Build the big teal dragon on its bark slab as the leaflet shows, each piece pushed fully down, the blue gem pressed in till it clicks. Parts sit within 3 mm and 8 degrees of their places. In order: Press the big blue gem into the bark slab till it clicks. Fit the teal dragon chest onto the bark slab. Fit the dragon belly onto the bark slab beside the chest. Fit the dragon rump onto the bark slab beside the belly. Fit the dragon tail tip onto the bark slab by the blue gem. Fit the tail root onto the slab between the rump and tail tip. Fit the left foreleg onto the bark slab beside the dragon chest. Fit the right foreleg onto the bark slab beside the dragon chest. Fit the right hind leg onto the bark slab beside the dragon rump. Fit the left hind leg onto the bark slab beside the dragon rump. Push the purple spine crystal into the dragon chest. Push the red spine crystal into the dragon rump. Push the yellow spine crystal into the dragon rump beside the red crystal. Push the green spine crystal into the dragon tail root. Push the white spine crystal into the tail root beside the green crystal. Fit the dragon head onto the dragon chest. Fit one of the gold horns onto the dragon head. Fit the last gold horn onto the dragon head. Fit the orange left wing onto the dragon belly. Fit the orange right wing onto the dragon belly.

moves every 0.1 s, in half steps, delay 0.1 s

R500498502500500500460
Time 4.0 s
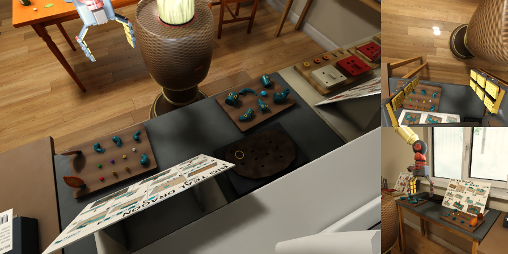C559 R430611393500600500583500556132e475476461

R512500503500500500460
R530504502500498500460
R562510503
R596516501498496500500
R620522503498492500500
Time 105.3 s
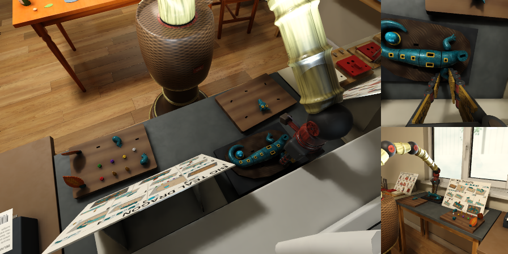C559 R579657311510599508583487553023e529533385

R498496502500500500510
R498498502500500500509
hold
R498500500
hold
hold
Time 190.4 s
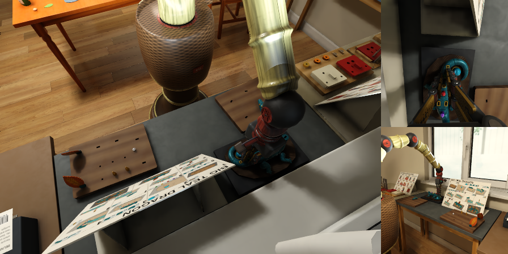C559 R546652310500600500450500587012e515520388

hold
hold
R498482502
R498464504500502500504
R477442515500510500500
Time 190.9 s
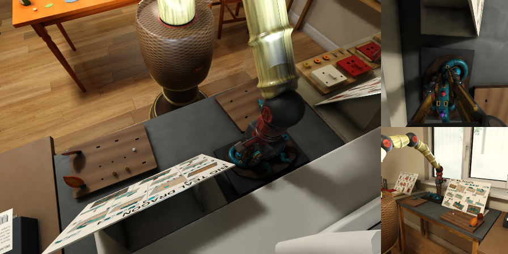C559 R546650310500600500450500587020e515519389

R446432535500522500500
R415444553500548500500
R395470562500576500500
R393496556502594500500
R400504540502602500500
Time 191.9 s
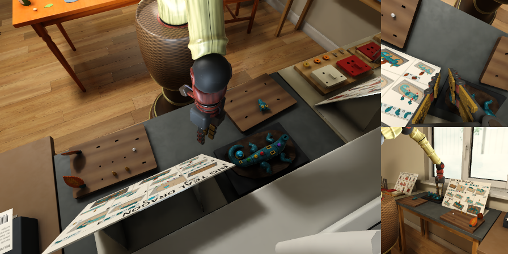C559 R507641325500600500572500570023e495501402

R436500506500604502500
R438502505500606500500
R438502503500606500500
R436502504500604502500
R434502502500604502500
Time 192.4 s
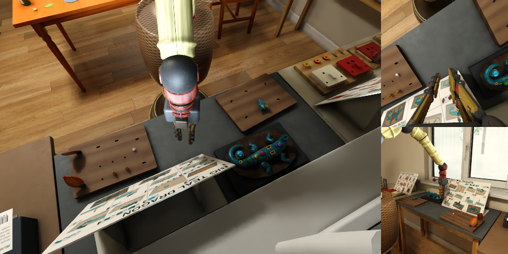C559 R491642326501600500599499485023e487500402

R430504502500606502500
R424502502500606500500
R414502501498606500500
R404504499498604502500
R392512498500600502500
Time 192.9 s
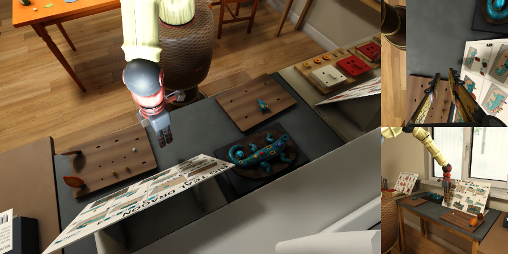C559 R471644326501600500547499412023e478501401

R382520499500592502500
R392534500500568502500
R414546501500536502500
R450546503
R478536501
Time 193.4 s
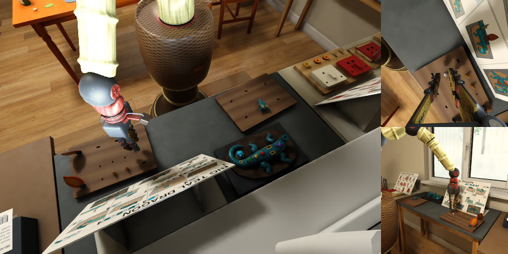C559 R445654325501600501490501401023e463509396

R496518502498498502500
hold
hold
hold
hold
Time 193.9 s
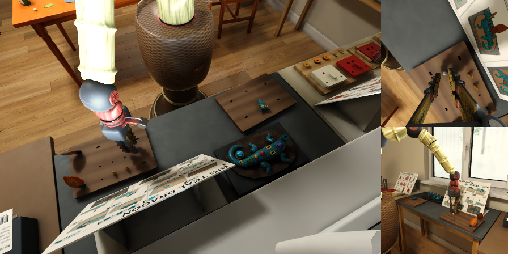C559 R444656325500600500491500400023e462511395

hold
hold
R502496502
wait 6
R500506500
R500516500
R502522502
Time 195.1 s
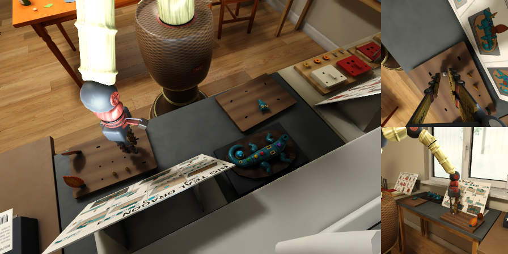C559 R444658325500600500491500400023e462511394

R502516502
hold
hold
R500496504
R500498504500500500477
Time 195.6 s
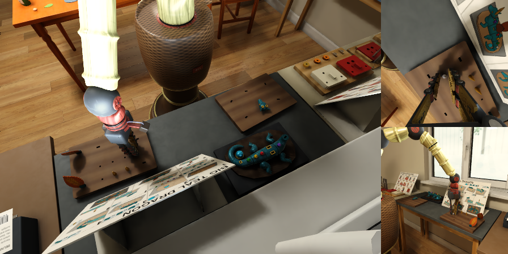C559 R444661325500600500491500400023e462513393

R500498502
hold
hold
hold
hold
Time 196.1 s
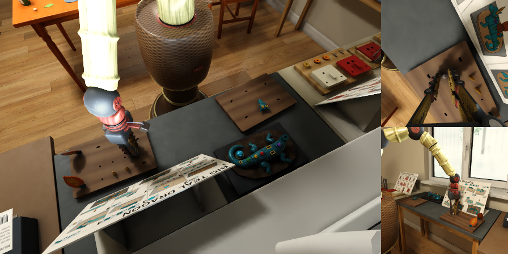C559 R444661325500600500491500400016e462514393

hold
hold
hold
hold
hold
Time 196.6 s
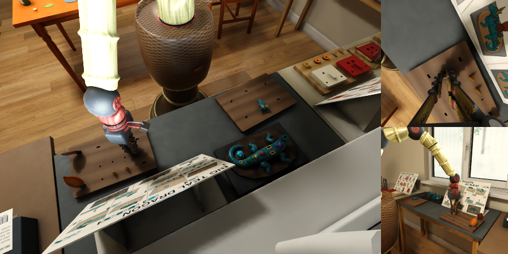C559 R444661325500600500491500400010e462514393

hold
R500494502
R500488502
R500482502
R500476502
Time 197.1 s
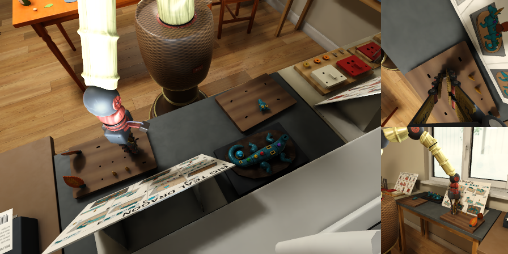C559 R444660325500600500491500400010e462513393

R500480504
R500486502
R500494502
hold
hold
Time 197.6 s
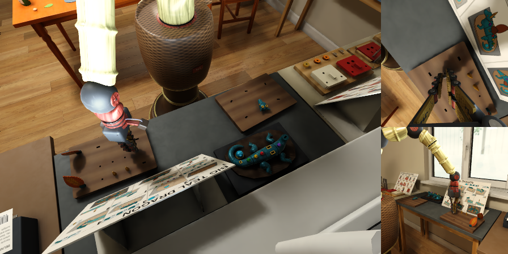C559 R444657325500600500491500400010e462511394

R510484507
R525472515
R558464531
R587466547
R607470556500498500500
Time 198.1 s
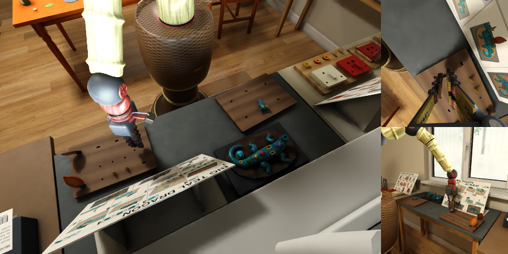C559 R452653329500600500491500400009e466507397

R613474558500496500500
R617480558502494498500
R617480556502494498500
R621482547502494498500
R624480535500494498500
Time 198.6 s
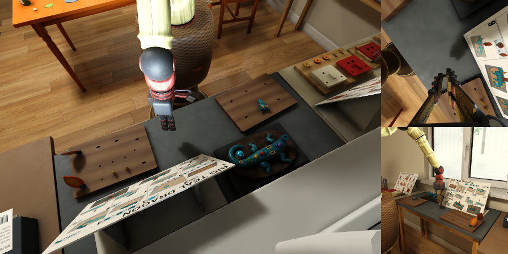C559 R481647342499600499494499400009e481498408

R627482515502492498500
R628482491502492498500
R622484461500492498500
R613488440500494498500
R598492418500494498500
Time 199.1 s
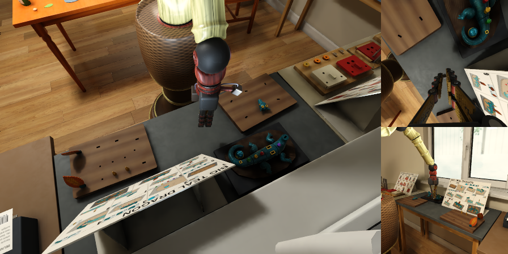C559 R512644340498600500501500400009e496496410

R589492403
R580496397500496498500
R575500400
R561510414498498498500
R548516433
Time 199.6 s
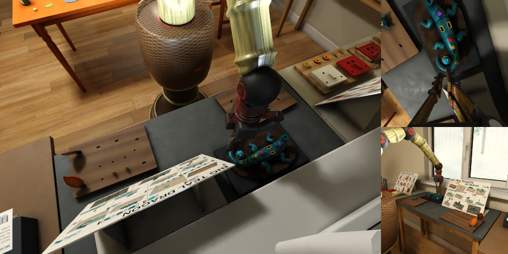C559 R535644314499600501504501400009e509511393

R528522462
R511520487
R500512500
hold
hold
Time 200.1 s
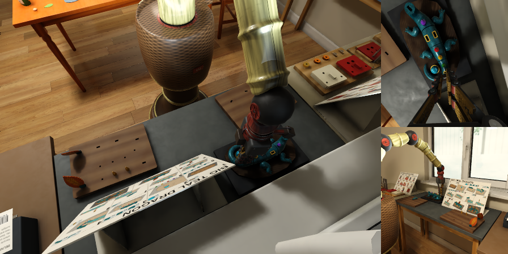C559 R539648309499600500504500400009e511516390

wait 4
R500496502
hold
hold
R502498502
R504498502
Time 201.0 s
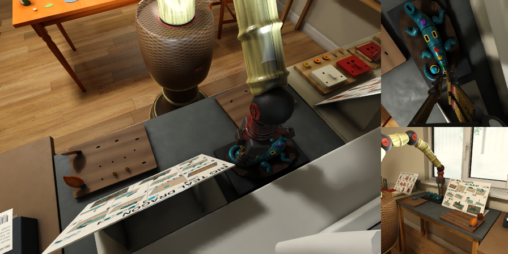C559 R539648309499600500504500400009e511516389

R504502502
R502504502
R500508502
R500508502
R500508502
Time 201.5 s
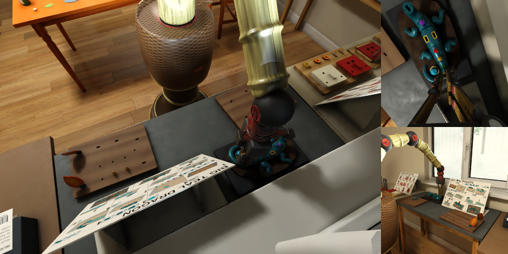C559 R540650309499600500504500400009e512518389

R500508502
R500508502
R500510502
R500510502
R498514502
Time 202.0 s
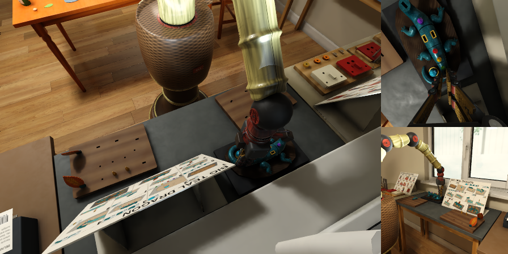C559 R540652309499600500504500400009e512519388

R500498502
hold
hold
hold
hold
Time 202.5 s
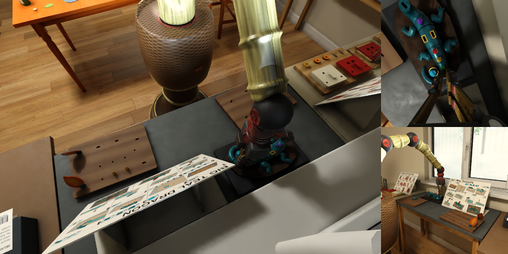C559 R540652309499600500504500400009e512519388

hold
R498498502500500500510
hold
hold
hold
R500496504
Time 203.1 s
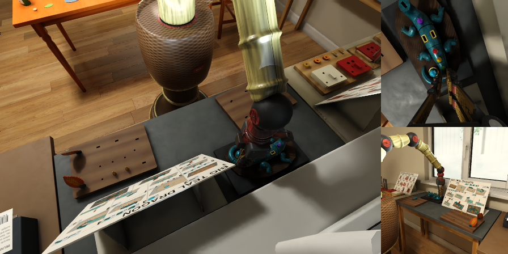C559 R540653309499600500504500400019e512519388

R500496504
R500494504
R500476502
R503456510500496500540
R518438539498482500540
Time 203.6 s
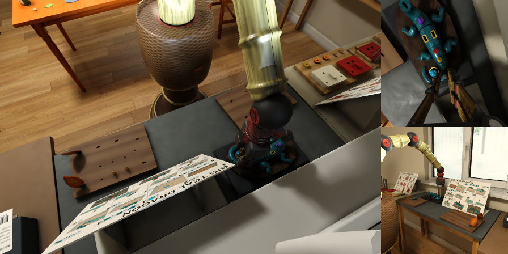C559 R540652309499600500504500400020e512518388

R534438574500464500540
R545454592500434500540
R543478590502408500540
R536496574502392500540
R529502560502390500537
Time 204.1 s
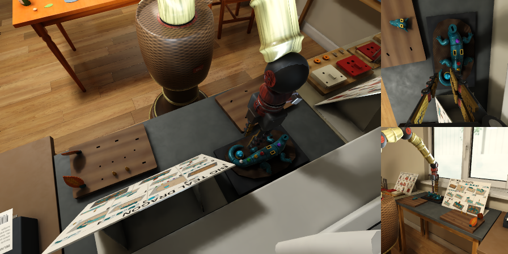C559 R548640325500600499545499411036e514506401

R525502553502390500500
R521500551502392500500
R519498549502392500500
R519500545500392500500
R520498543500392500500
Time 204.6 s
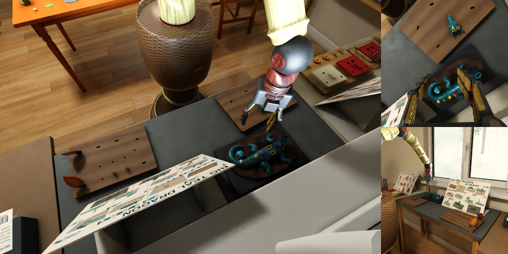C559 R554641339500600499599500486073e517502408

R521500545502392500500
R521500545502392500500
R521500547500392500500
R523500553500392500500
R526502563500392500500
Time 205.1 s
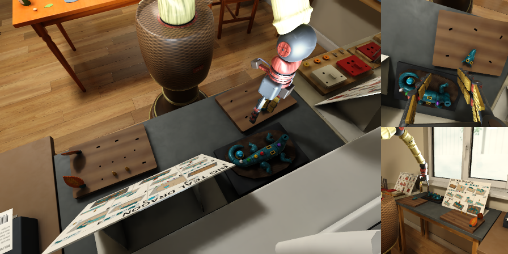C559 R560642350500600499569500573073e519499414

R534508574502392500500
R539518584502400500500
R537534580502428500500
R530546566500462500500
R516544541500486500500
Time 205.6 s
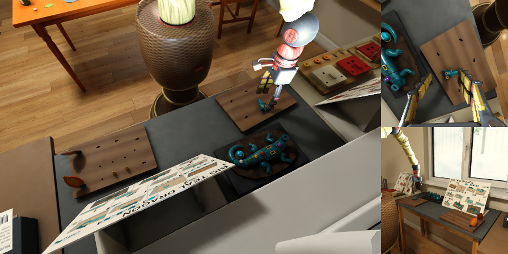C559 R569646368500600500490500599073e525498422

R505534520
hold
R498502500
hold
hold
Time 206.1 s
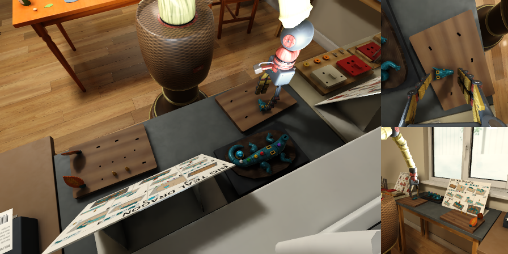C559 R572654374499600500483500599073e529501422

hold
hold
R494498498
hold
hold
hold
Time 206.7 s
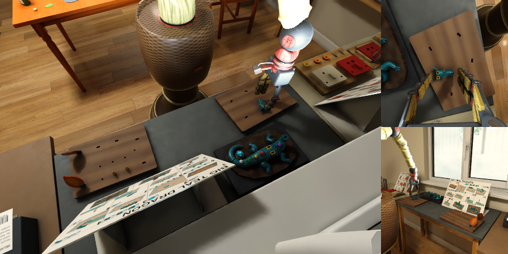C559 R571654373500600500483500599073e528501421

hold
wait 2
R498504500
R498512500
R498522500
R498528500
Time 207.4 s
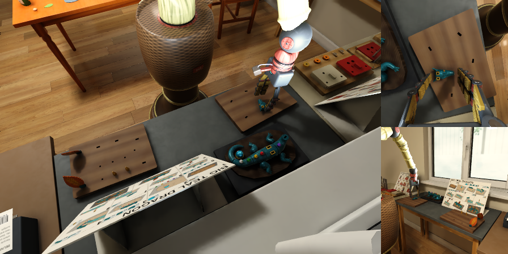C559 R572657373500600500483500599073e529503420

R498524502
R498512502500500498500
R498502500
hold
hold
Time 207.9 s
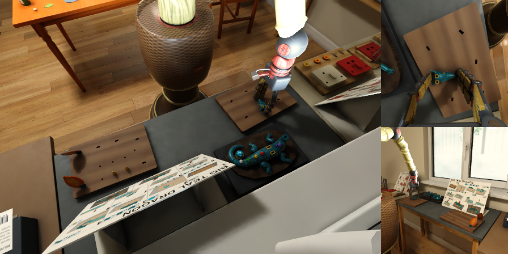C559 R572661373500600500483500599073e531505419

R498498500500500500477
hold
hold
hold
hold
hold
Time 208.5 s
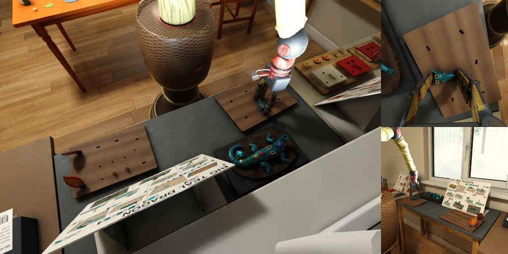C559 R572661373500600500483500599062e531506418

hold
hold
hold
hold
hold
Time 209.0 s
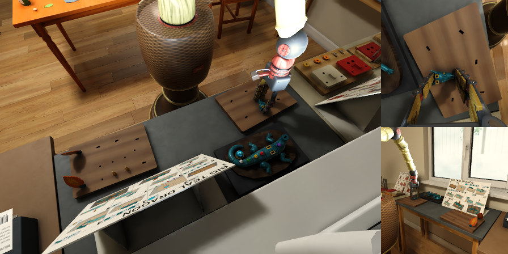C559 R572661373500600500483500599059e531506418

R498492502
R498484500
R498476500
R498474500
R498480500
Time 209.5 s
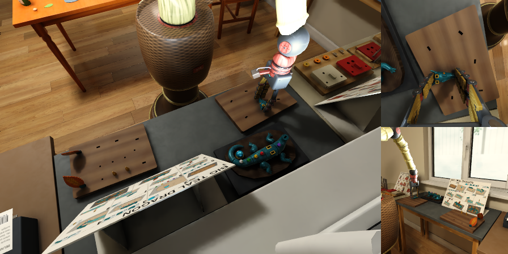C559 R572657373500600500483500599059e530503420

hold
hold
hold
R498482500
R500462494
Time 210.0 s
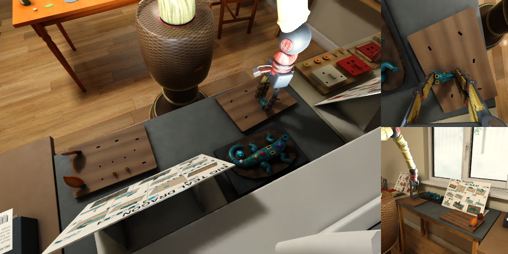C559 R572656373500600500483500599059e529503420

R505434474500502500500
R511420449500510500500
R520426421500538500500
R525446404500566500500
R525466404500586500500
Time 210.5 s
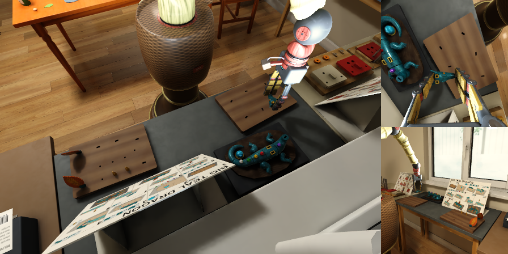C559 R575640359500600500508500600059e526499418

R523476409498592500500
R523484409498588500500
R523488405498578500500
R521498411498552500500
R518508425498526500500
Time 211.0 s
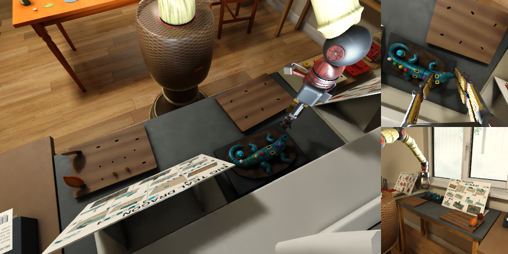C559 R581637337499600501567500574059e530506408

R510516455
R503516484
R498508500
hold
hold
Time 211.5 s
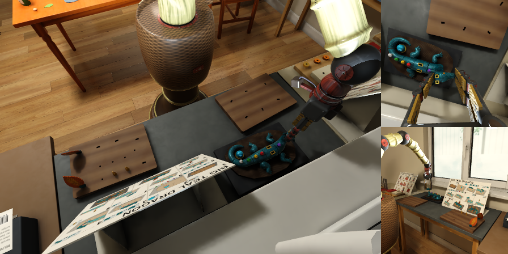C559 R583640329499600500572501570059e532514402

R498498500
hold
hold
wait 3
R496496502
R494498506
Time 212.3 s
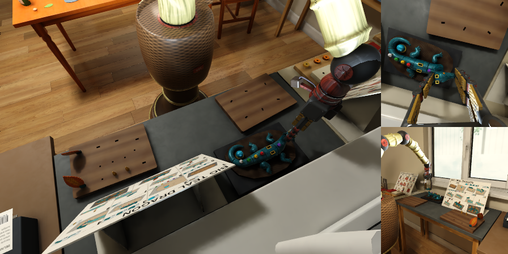C559 R584641329499600500572501570059e532514402

R491498511
R491498511500498498500
R492498508
R494504506
R496508502
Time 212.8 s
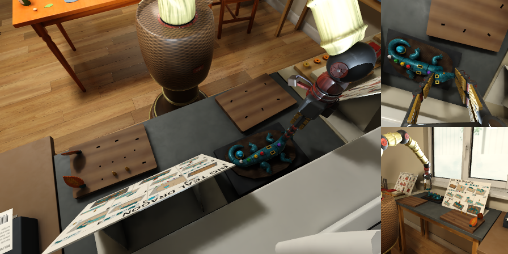C559 R582641331500600500571500570059e532512403

R498510500
R498508500
R496506502
R496506502
R498506500
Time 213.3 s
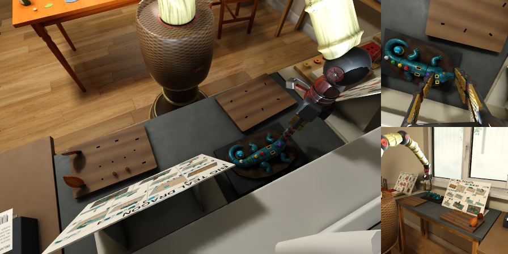C559 R582644331500600500571500570059e532514402

R498506500
R498506500
R496510500
R496516500
R498498500
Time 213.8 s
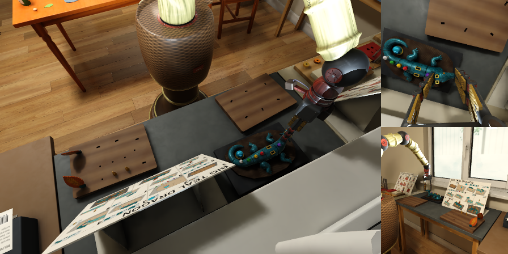C559 R582645331500600500571500570059e532515402

hold
hold
hold
hold
hold
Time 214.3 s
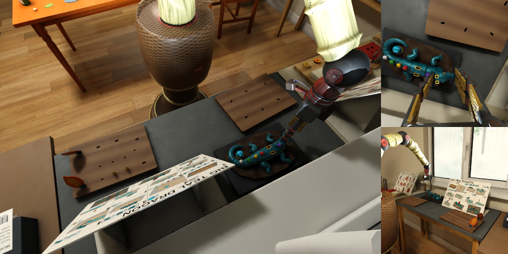C559 R582645331500600500571500570059e532515402

R496498502500500500510
hold
hold
hold
hold
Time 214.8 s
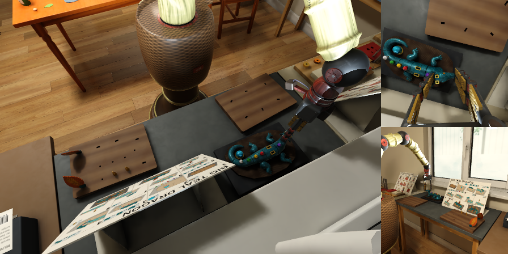C559 R582645331500600500571500570061e532515402

hold
hold
hold
R496490500
R496472500
R490446501
